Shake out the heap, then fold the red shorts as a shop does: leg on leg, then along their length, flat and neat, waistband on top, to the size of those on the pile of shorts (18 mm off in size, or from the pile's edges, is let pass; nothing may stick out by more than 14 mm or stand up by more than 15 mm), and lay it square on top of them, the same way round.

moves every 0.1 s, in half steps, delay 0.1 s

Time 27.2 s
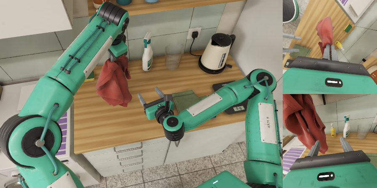C556 R502673369458521589591500542070e609651361 L469637384483596521440473575004e442595286

R465486493517498507500e459466496 L507498496499494498500
R479492494510498505500e474448488 L506498498499496498500
R490494498e488462489
R497496497501500502500
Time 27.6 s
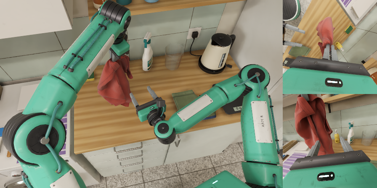C556 R495671368456509589590500544070e600644360 L470637384483597520437474573004e444595288

hold
hold
hold
hold
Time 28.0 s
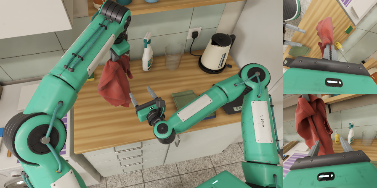C556 R495671369456509590590500544070e599642359 L470637385483597520437474573004e444595288

hold
hold
hold
hold
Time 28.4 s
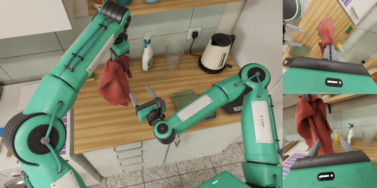C556 R495671369456509590590500544070e599642359 L470637384483597520437474573004e444595288

hold
hold
hold
hold
hold
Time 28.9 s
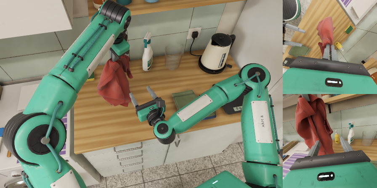C556 R495671369456509590590500544070e599642359 L470637384483597520437474573004e444595288

hold
hold
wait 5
R498498504500500500475
R494498511
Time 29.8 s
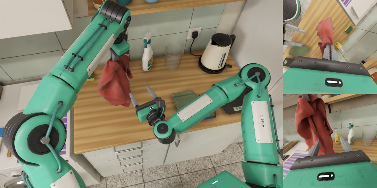C556 R495671369456509590590500544070e599642359 L470637385483597520437474573004e444595288

R487498525
R481498536500502500500e493494498
R476496542e490490498
R473496545500502500500e489494499
